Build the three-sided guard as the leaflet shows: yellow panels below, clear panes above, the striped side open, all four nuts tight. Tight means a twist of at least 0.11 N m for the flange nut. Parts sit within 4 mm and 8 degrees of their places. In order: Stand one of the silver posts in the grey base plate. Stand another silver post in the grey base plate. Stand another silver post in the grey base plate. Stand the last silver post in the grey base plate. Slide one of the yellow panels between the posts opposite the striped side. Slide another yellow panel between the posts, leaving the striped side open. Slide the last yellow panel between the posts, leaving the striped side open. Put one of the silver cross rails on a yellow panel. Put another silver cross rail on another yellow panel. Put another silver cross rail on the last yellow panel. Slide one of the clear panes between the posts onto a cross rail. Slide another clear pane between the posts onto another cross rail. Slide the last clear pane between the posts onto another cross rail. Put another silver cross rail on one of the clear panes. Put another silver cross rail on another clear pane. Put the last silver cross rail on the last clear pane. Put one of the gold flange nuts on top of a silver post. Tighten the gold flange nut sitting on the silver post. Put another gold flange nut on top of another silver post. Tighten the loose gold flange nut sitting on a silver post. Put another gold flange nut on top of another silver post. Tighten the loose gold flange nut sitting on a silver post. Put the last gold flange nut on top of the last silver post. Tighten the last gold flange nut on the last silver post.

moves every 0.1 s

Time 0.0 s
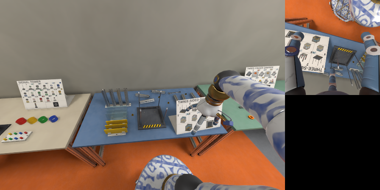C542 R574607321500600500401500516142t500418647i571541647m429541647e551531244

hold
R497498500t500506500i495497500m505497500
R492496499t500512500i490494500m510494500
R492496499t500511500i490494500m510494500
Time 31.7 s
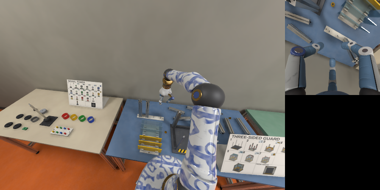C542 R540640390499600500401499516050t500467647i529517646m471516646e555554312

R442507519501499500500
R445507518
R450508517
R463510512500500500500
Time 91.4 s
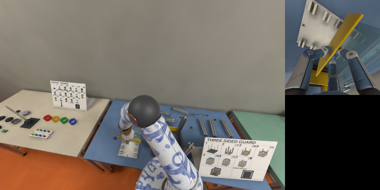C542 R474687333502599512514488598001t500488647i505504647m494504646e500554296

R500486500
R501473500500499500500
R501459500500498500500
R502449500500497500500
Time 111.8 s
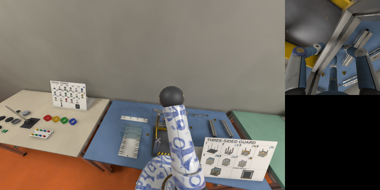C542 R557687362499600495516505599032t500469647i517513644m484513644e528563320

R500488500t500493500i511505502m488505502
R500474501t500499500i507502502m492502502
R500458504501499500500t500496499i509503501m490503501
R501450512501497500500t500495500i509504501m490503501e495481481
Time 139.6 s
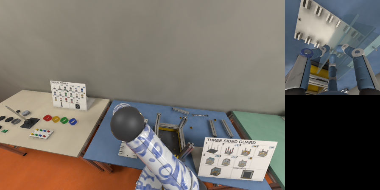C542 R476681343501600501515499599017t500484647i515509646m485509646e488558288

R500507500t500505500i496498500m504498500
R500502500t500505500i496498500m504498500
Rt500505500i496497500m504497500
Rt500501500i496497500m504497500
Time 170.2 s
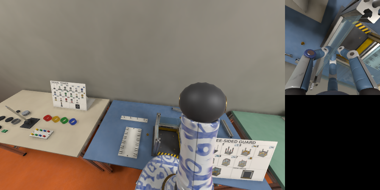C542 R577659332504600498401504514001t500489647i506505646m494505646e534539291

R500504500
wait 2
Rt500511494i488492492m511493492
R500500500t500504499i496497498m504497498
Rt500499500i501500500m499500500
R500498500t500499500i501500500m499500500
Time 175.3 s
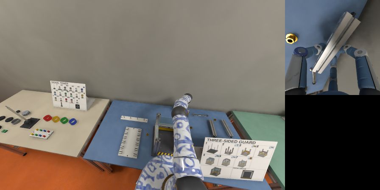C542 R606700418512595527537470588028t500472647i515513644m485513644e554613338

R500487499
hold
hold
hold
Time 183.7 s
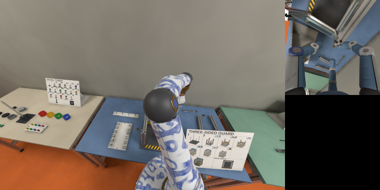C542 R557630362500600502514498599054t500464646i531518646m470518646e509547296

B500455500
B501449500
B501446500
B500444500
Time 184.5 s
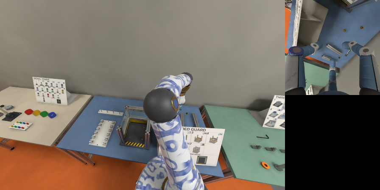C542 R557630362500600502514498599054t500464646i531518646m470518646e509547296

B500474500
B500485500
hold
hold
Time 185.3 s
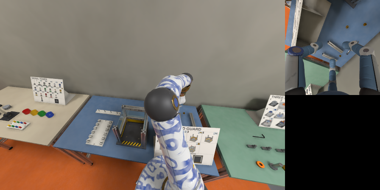C542 R559632363500600502509498600057t500463646i532518646m468518646e512548298

R520531517500482500500i504502500m496502500
R524543519500474500500
R527550521500468500500e522524537
R528553522501463499500e525528537
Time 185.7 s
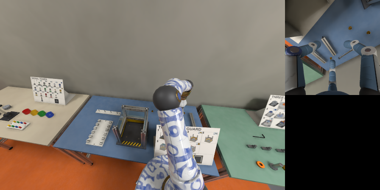C542 R569651371500600500469500595064t500459646i535520646m465520646e520556311

R528554522501461499500e528529534
R528554522501460500500e531531532
R528555522501461500500
R527554522501463499500
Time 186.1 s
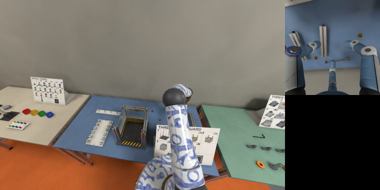C542 R581674381500600499423501563064t500459646i535520646m465520646e533570325

R526552521502466499500
R524548519502472499500
R517539513502480500500
R510528508502488500500e511522507
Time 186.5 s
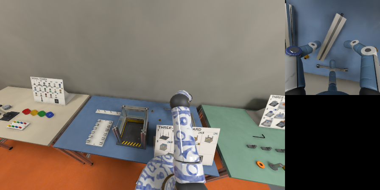C542 R589693387500600499405500532064t500459646i535520646m465520646e545585333

R504514503
R501505501
hold
hold
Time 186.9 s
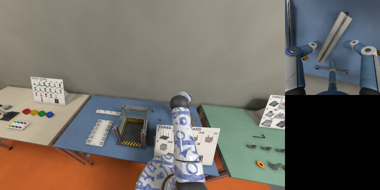C542 R590695388500600500404500529064t500459646i535520646m465520646e546588335

R500505500500499499500
R500512499t500502500i498499500m502499500
R500518499500499500500t500507500i493496500m507496500
R500519500t500511500i490494500m510494500
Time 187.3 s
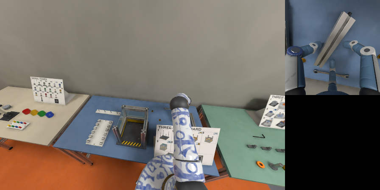C542 R590701388501600500404501528056t500463646i531518647m469518646e547591335

R500517500t500511500i490494500m510494500
R500513499t500511500i490494500m510494500
R500507500500500500500t500498500i490494500m510494500
Rt500501499i498499499m502499499
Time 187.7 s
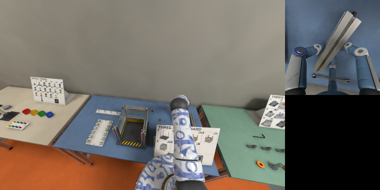C542 R590705388501600500404501528036t500470647i521512647m480512647e548595336

Rt500505498i495497497m505497497
Rt500511496i491495494m508495494
Rt500511497i491494495m509494495
Rt500511497i491493496m509493496
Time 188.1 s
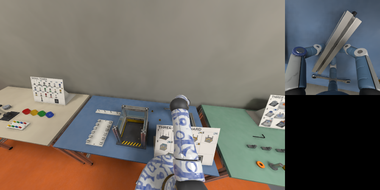C542 R590706388501600500404501528029t500472646i516512644m484512644e548595336

Rt500511497
R500499500
R500493500
R500486500
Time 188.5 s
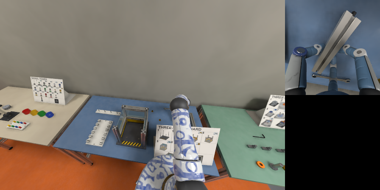C542 R590704388501600500404501528027t500472646i515511644m485512644e548594336

R500481500
R500481500
R500488500
hold
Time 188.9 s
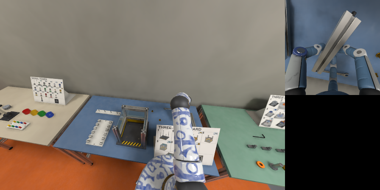C542 R590698388501600500404500528027t500472646i514511644m486512644e547590335

hold
hold
R500486499
R498472499
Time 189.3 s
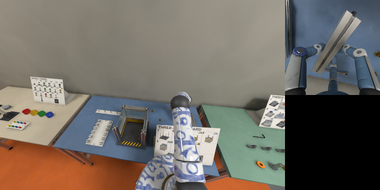C542 R590695388501600500404501528027t500472646i514511644m486512644e547588334

R494459498500499500500e488476492
R489453497499499500500
R482449497499499500500
R476451496499499500500
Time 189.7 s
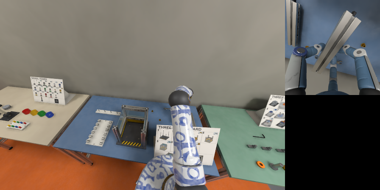C542 R584675387501600500404501527027t500472646i514511644m486511644e541576330

R470455494499499500500
R464460493498499500500
R459464492498498500500t500512496i496493497m504493497e472477481
R455469491e471479480
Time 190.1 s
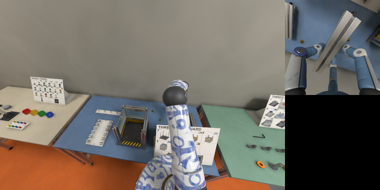C542 R569659384501600499403501525027t500472646i514511644m486511644e531564321

R453474490499499500500e473481480
R452478490498499499500
R451480490498498500500
R450481490499498500500
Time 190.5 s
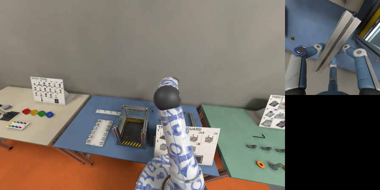C542 R549650379502600498403502523027t500472646i514511644m486511644e521556312

R450480490499498500500
R450480490e479491480
R450481490498499500500e480493481
R450482490498498500500e483494483
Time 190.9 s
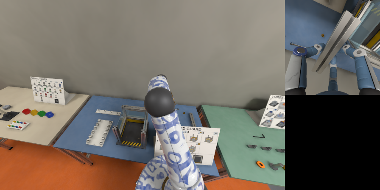C542 R527642375502600496402503521027t500472646i514511644m486511644e512552303

R451481490e485495483
R451481489499498500500e485496484
R451480490
R451480490499499500500
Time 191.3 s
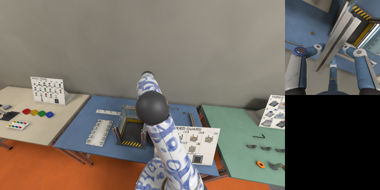C542 R506634371503600496402504519027t500472646i514511644m486511644e506550296

R451481490498499500500
R451481490498498500500i497492497m503492497
R450482490e485505493
R451482490e484507494
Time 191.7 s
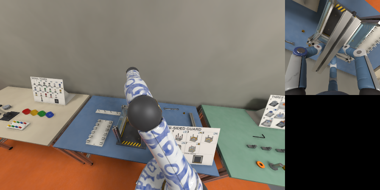C542 R485627367503600494402504517027t500472646i514511644m486511644e500551292

R450485489499499500500e484509496
R449490489499498500500e483511499
R449499490e482514501
R452510491e481518503
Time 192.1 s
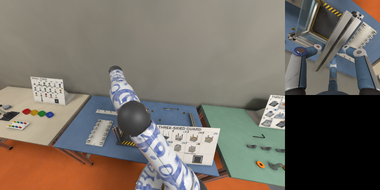C542 R463624363504600493401505515027t500472646i514511644m486511644e493556291

R462525492499499501500e482518503
R473536494
R486535497
R495527499
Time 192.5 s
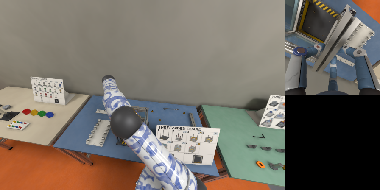C542 R453638361504600492401505515027t500472646i514511644m486511644e486563292

R500514500
R501504501
R501500500
hold
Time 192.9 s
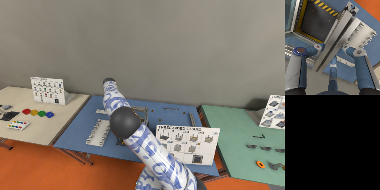C542 R453641361503600493401504515027t500471646i514511644m486511644e486564293

hold
hold
R500500500500499499500
R499502501
R499504500499500499500
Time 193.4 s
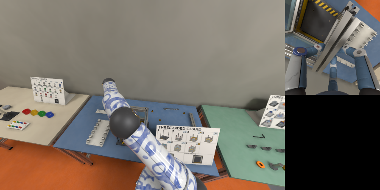C542 R453642361504600493401505514027t500471646i514511644m486511644e485564293

R500505500i498492498m502492498
R501506500500500500500
R500506500
R500505500t500511496i495494497m505494497
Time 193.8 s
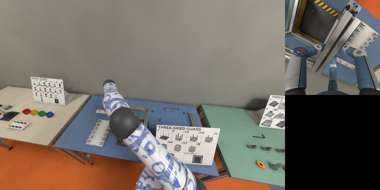C542 R453645361504600492401506514027t500471647i514511644m485511644e485565293

R501505501
R501504502
R500502502
R500502500502500500500
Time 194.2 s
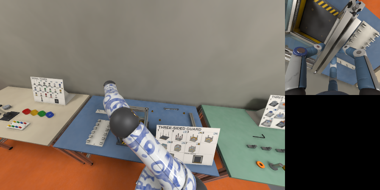C542 R453647362505600492401506514027t500472646i514511644m486511644e484567294

R501504499504500499500
R500507498505500499500
R500509497505500499500
hold
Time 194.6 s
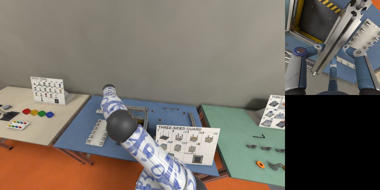C542 R453650361506600499401506514027t500472646i514511644m486511644e483565291

R500501499
hold
hold
hold
hold
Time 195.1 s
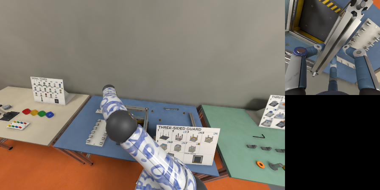C542 R453651361506600499401506514027t500472646i514511644m486511644e483565290

R501502500
R501505500500500501500
R501506500
R500504501
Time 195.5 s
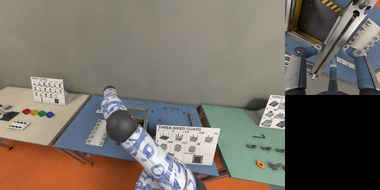C542 R453653361505600499401505514027t500472646i514511644m486511644e483565291

R500502500501499500500
hold
R501500500500500500500
hold
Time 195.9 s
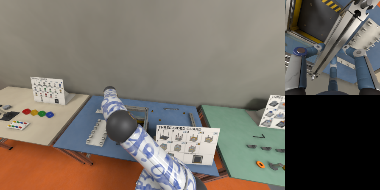C542 R453653361505600500401505514026t500472646i514512644m486511644e483565291

R500500500
Rt500509497i497495498m503496498
Rt500503499i499498499m501498499
R500499500t500499500i501500500m499500500
Rt500499500i501501500m499501500
Rt500498500i502501500m498501500
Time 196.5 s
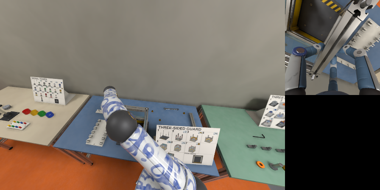C542 R453653361505600500401505514029t500470647i514512644m485512644e483566291

Rt500498500i503501500m497501500
R501497500t500494500i508503501m492503501
R501487500t500493500i512505502m488505502e500497496
R501473500t500499500i508502502m492502502
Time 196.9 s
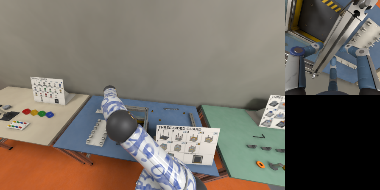C542 R453651361505600500401505514042t500464647i521515645m478515645e483565290

R506457500t500496500i510504502m490504502
R516448502t500495500i510504501m491504501
R535454505t500496500m492504501
R552468508t500498500m495502500e525477496
